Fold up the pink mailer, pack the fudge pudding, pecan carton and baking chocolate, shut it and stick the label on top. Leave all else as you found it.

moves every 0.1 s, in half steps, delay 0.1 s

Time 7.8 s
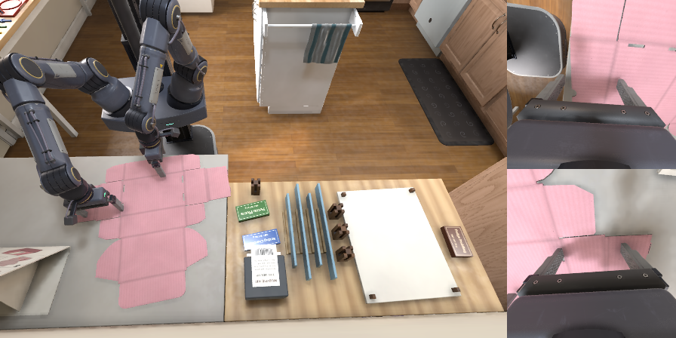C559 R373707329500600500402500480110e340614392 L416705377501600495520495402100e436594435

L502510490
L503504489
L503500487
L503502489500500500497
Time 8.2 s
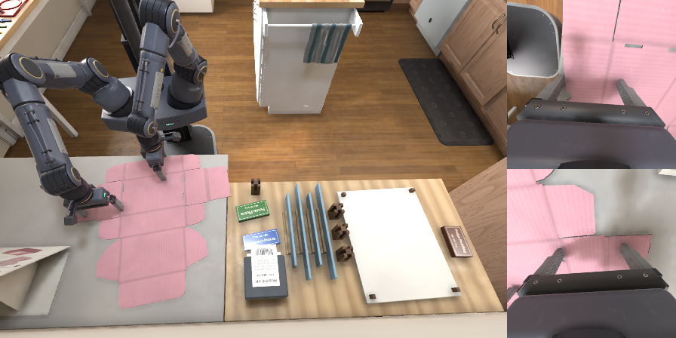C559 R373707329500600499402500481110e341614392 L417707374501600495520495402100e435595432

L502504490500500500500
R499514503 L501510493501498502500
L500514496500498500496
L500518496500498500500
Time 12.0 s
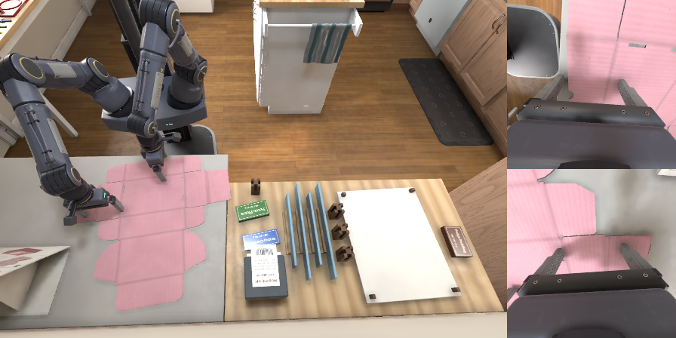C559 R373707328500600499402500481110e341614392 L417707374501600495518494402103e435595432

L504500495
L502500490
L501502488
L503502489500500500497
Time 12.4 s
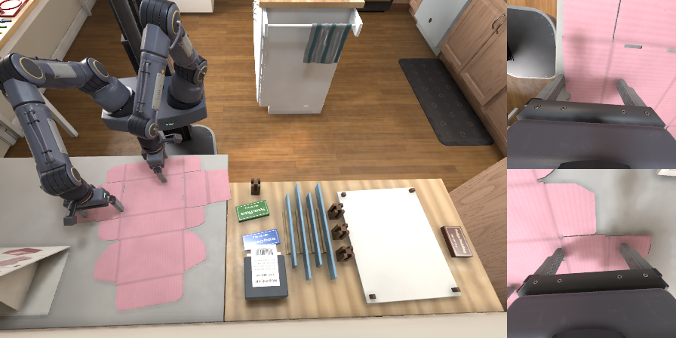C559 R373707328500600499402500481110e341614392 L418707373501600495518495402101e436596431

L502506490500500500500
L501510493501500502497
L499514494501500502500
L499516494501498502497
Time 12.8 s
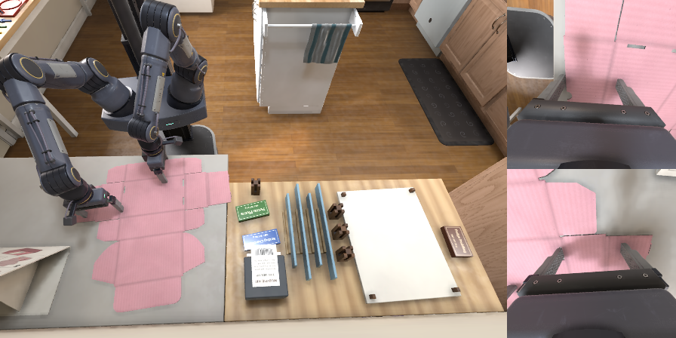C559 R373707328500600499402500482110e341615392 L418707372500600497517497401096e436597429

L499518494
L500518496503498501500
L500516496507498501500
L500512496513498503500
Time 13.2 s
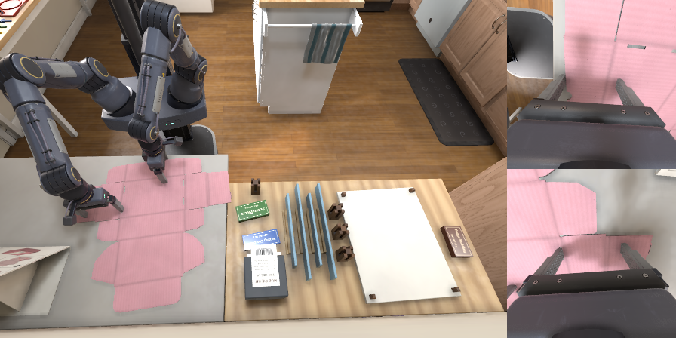C559 R373707328500600499402500482110e341615391 L418707372500600498517498401096e436597429

L499508494521498505500
L499504494528498506500
L499502494535498507500
L499500494538498508500
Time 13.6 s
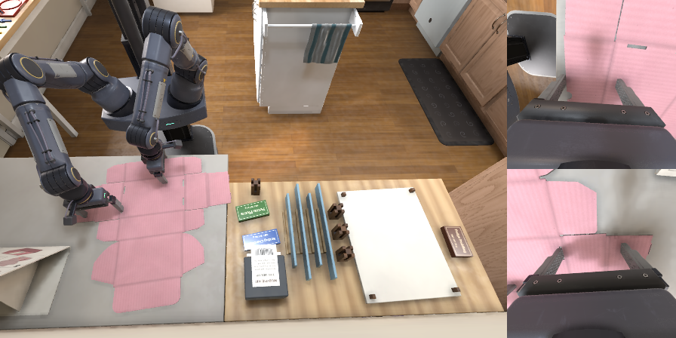C559 R373707328500600499402500481110e341615391 L418705372498599512516512402095e437600425

L499500494538498508500
L499502494533498508500
L498504496528496506497
L499508498521498505514
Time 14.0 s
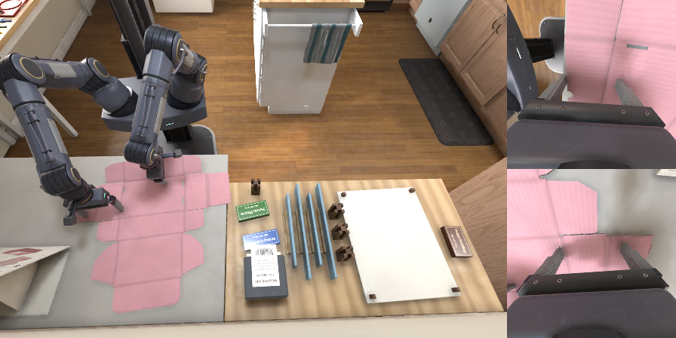C559 R373707328500600499402500481110e341615391 L418703370494594534516535408092e437607416

L499506503
L498504505
L498504505
L499504503
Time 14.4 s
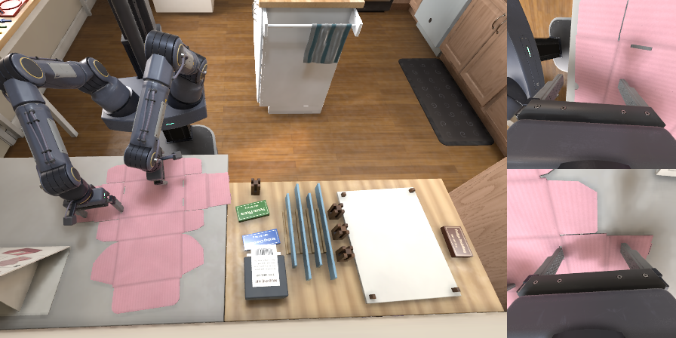C559 R373707328500600499402500481110e341615391 L418701371493591540516541410106e438610414

L497508504496500500500
L498512505483500498500
L498516505470500495500e507466535
L498520505463500494500
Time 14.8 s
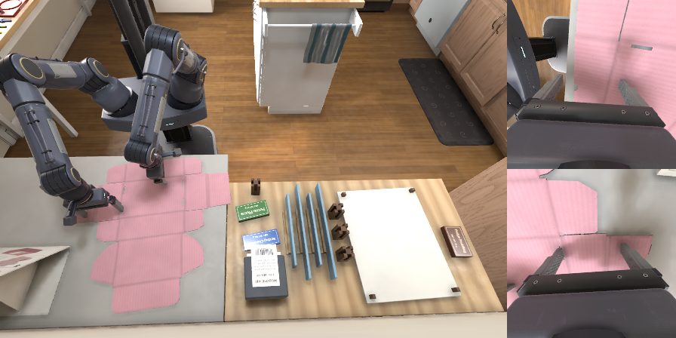C559 R373707328500600499402500481110e341615392 L418702372495596529517529406107e438605419

L498518505459500494500
L499516503458500492500
L499510503468500494500
L499506503480500497500
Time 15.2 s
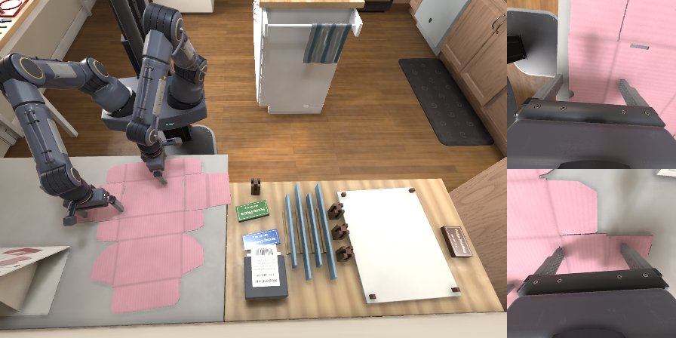C559 R373707328500600499402500481110e341614392 L418706372499600503518503402107e438598427

L499502503487500497500
hold
hold
hold
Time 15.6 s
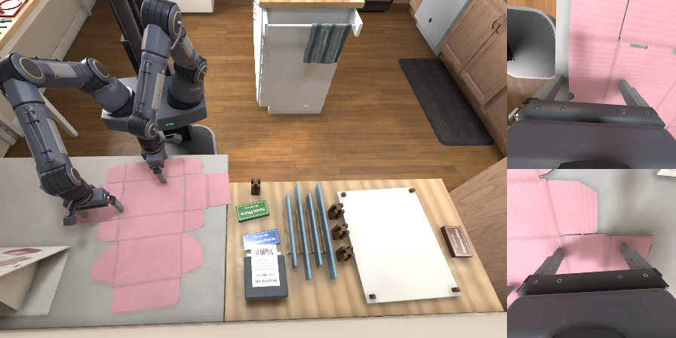C559 R373707328500600499402500481110e341614392 L418706373501600495517495402107e437596431

L506502486500504500500
L510502470500506500500
L508496476500504500500
L503490487
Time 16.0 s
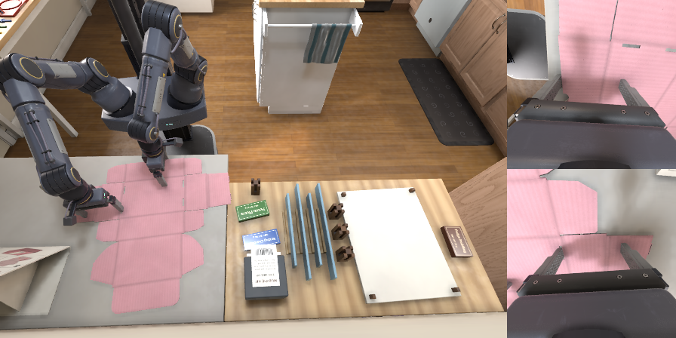C559 R373707328500600499402500482110e341614392 L419707369501600496515496401108e437597429

L502480490
L501474488
L501468484
L502466481
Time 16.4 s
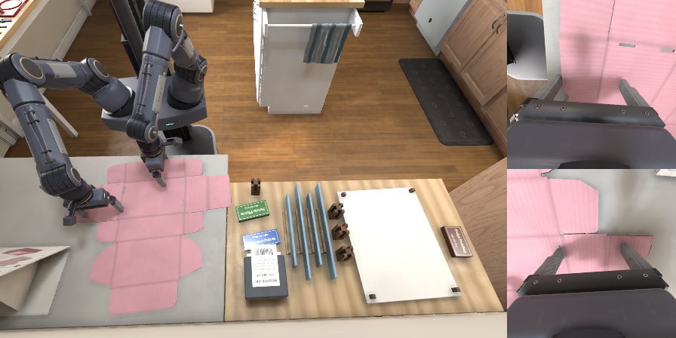C559 R373707328500600499402500482110e341614392 L420703368501600496514496401108e438597429

L502466477
L501466472
L501468468
L502470465
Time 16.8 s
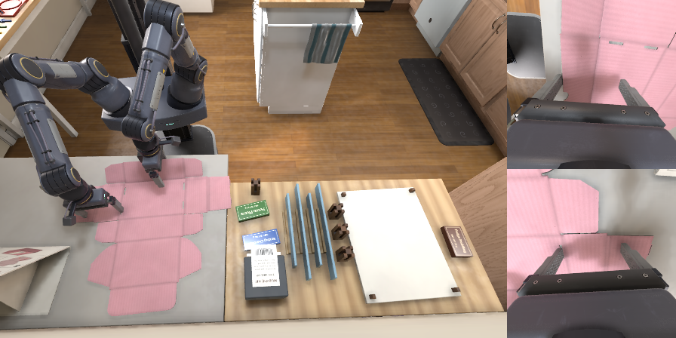C559 R373707328500600499401500483110e341614392 L420696363501600496514496401108e438596430

L502474461
L505478457
L507484452
L509492448
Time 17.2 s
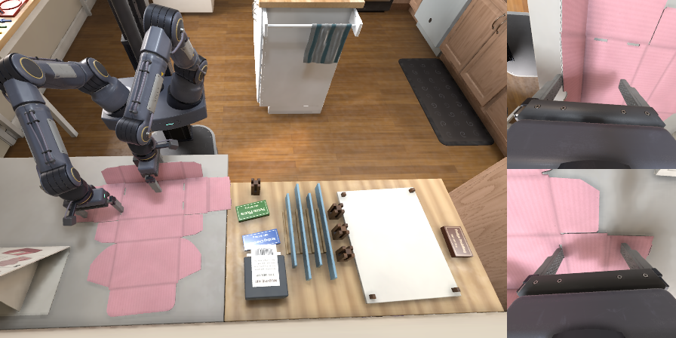C559 R373707328500600499402500483110e341614392 L421690354501600496514496401108e438599426

L508500446
L508506451
L506512459
L505516466
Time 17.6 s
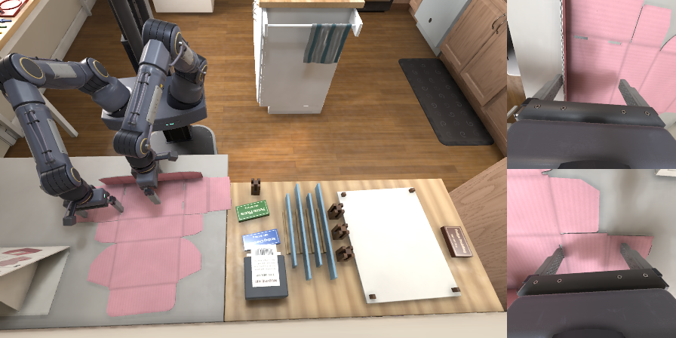C559 R373707328500600499402500483110e341614392 L423691344501600496514496401108e437604420

L506518472
L505518479
hold
hold
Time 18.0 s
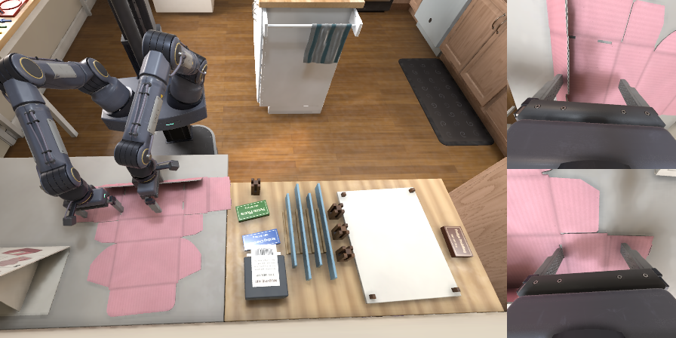C559 R373707328500600499402500483110e341614392 L423694339500600496515496401108e436609415

L498492514
L497480529
L493466551
R499510507 L491456565497500499500
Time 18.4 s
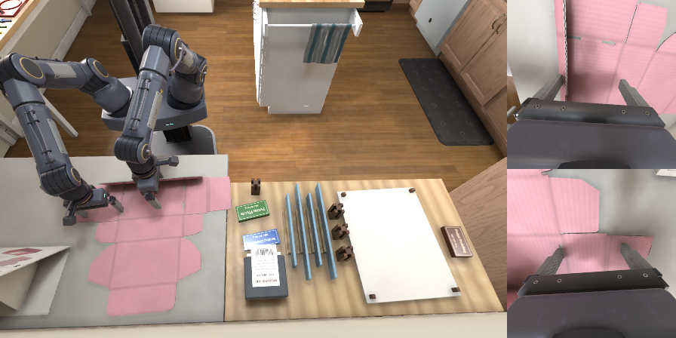C559 R373707328500600499402500483110e341614392 L423692343501600495515495401108e436607417

R499492507 L497448569497500499500
R500468504503498501500 L511450562494500496460
R500432500500502500500 L536468560487498493460
R500410500498506501460 L557492563480498488460
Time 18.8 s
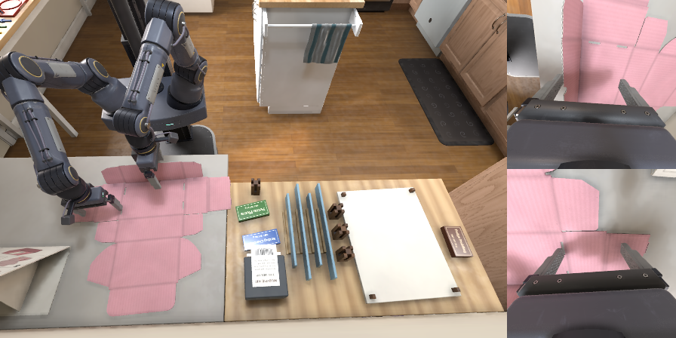C559 R373703328500600500402500482110e340614392 L424682356502600491514491401107e439596431

R499416507497516499460 L568504562477498487500
R498436517495526496460 L570506561475498486460
R496462531489540492500 L570508561475498486460
R495482543486554491460 L566506558477498487500
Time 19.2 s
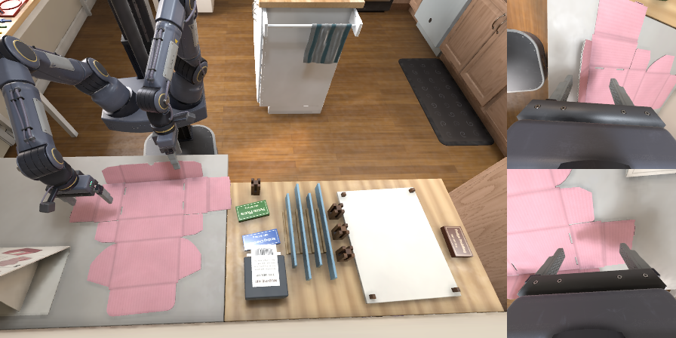C559 R373687331502600497400502497099e339607399 L439683369512596473514472405063e446588449

R494492550486560489460 L554504549483498489500
R493496551486560489468 L538504534487498493500
R490498555485562488500 L521502519493498495500
R492498554485560488500 L508500507
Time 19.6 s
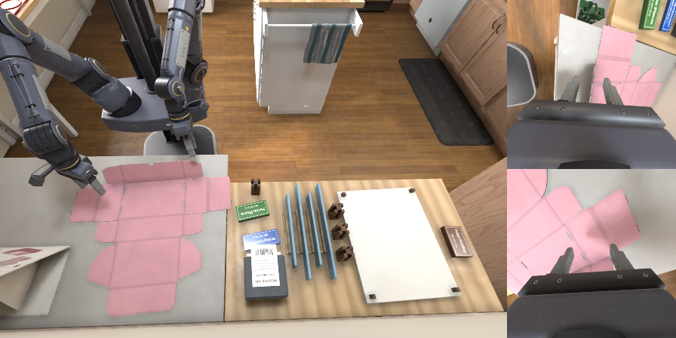C559 R372685341505599484409511540062e335596412 L450684378519591462513459410045e452585462

R491498552486560489500
R490496555486562489500
R490496555484560490500
R490496555483562489500
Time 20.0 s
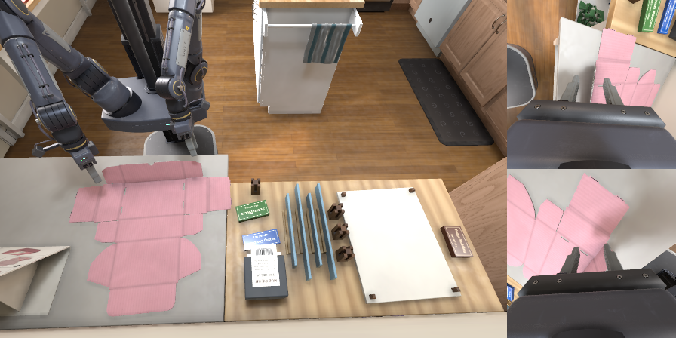C559 R370685353503595470437525573045e333589426 L450684378520590462513459410045e452585463

R489498553486562489500
R488498551486560489500
R492498540489546492500
R492498529492532493500
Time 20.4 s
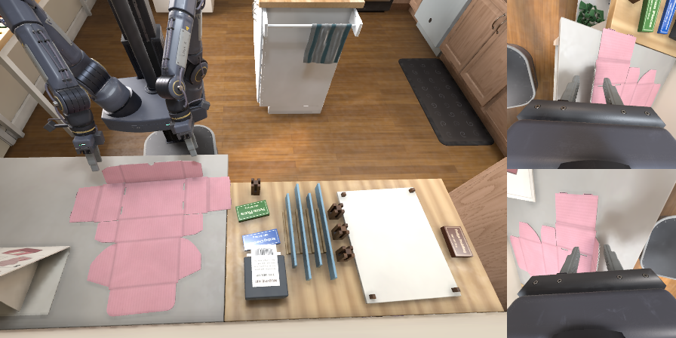C559 R368684363495591460475538589045e334585437 L450684378520590462513459410045e452585463

R495498516496518497500
R498498510497510499500
hold
R499500503
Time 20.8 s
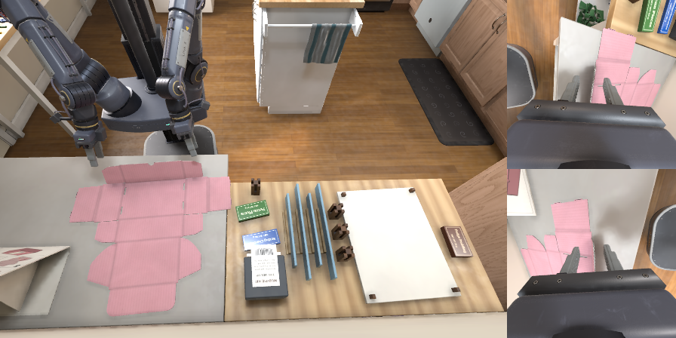C559 R367684367492590458487541590045e334585441 L450684378520590462513459410045e452585463

hold
hold
R502508499499500498500 L501508497498502501500
R504520495497502499500 L503520489496502500500
R504532491493504499500e532504484 L508532480493504499500e490504467
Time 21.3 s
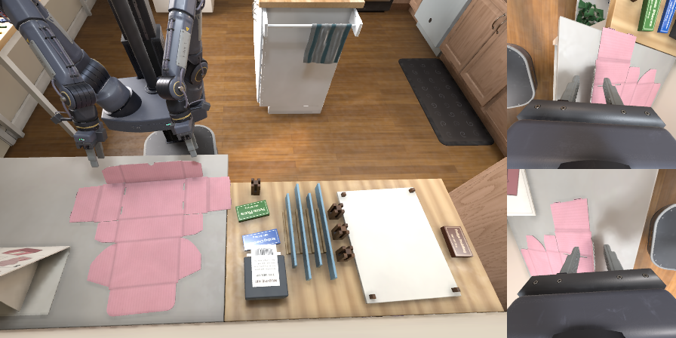C559 R367686366492590458488541590045e334585441 L450685378519590461513458410045e452585462

R508538489490504498500 L510538475490506498500e486506460
R507532492492504497500 L507534478492504497500
R504524495495502498460 L504524487495504498460
R502510499496502500460 L501510493496502500460
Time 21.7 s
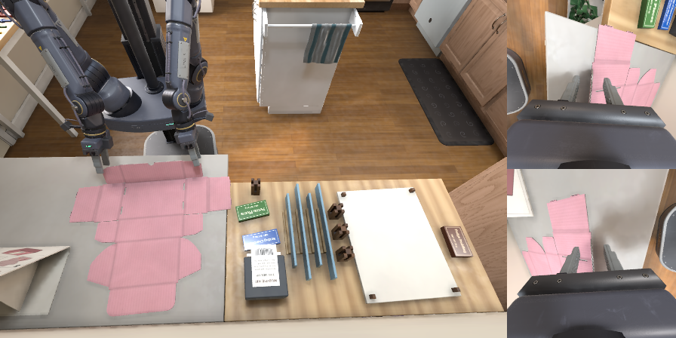C559 R369694364491588453491547588045e344586437 L452693372519587455509453412045e447587454

R501502502497500499460 L502502499498500501460
R501498502500500500500
R498498501500500500466
L498500501500500500471
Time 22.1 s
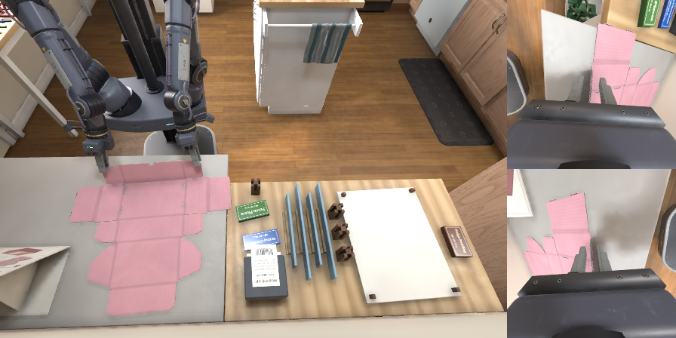C559 R369694364491587452491547588012e345586437 L452694372518587454509452413022e447587453

hold
hold
hold
hold
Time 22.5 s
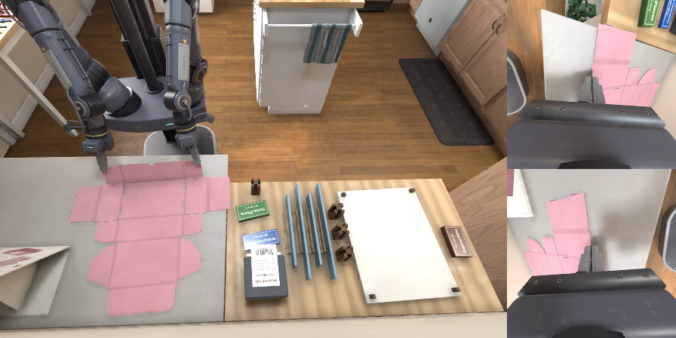C559 R369694364491587452491548587002e345586437 L452694372518587454509452412002e447587453

L500498500499502498500
L500494496501514493500
R500500500501498502500 L499490489501528484500
R502496495499486507500 L495486478502548474500
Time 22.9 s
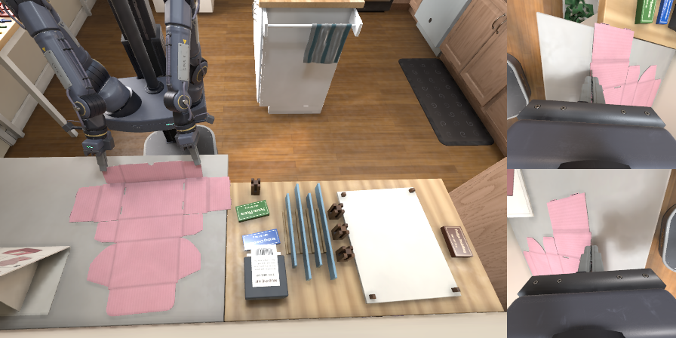C559 R369694363491587452490547587002e345586437 L452693370519586453496452412001e447587453

R503492487498472517500 L491482469504566464500
R509488478498452526500 L483480464505578457500
R516484469496434536500 L475480464505588453500
R524482468495420543500 L465482466505592453500
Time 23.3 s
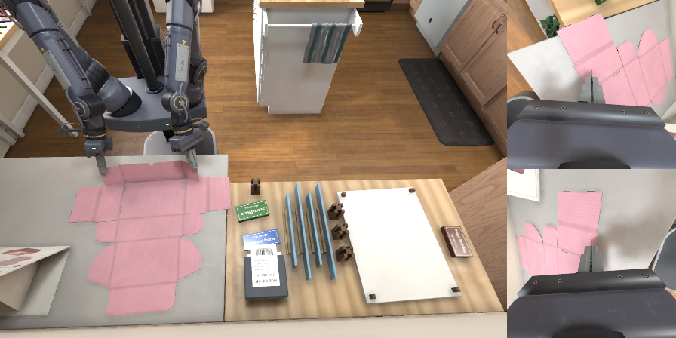C559 R370691359492585448454544577002e344586435 L449689363516583446438466429001e450588451

R534482469495412547500 L459486472505592453500
R542484476493408548500 L454490481505592453500
R547488482493406548500 L451496487506592450500
R549492490493408548500 L449500497505590453500
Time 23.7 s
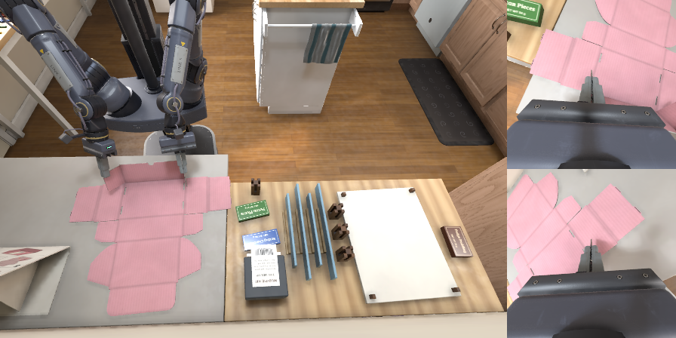C559 R377688353498581442410524536002e342587433 L441687358508580441403493478001e453588450

R551496499494406550500 L448504504507590452500
R549502508496408549500 L453508513506586454500
R546506515495410547500 L458512519507582456500
R541510522495412547500 L464514523506580459500
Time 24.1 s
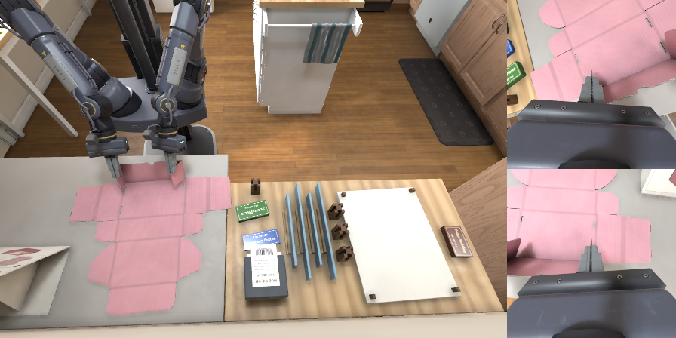C559 R388687353509581441405488470002e341588429 L431688360498581442413528541001e456590448

R534514527497414547500 L471516526507574461500
R526516529495422543500 L481514523505562466500
R521518532496426540500 L487512523503554471500
R513516529496434536500 L492510520502540479500
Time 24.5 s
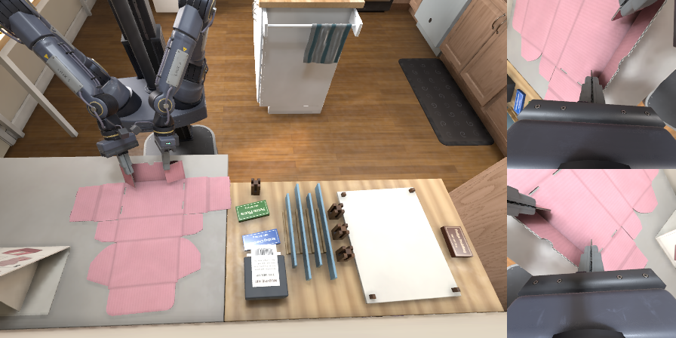C559 R396690359516583446448461424002e340589426 L425691364492585447455544578001e460591447

R507514526498444530500 L495508516502528483500
R501512520498460521500 L498504510502514490500
R499508512499472516500 L499504507502508495500
R496506506500484509500 L501502502502500499500
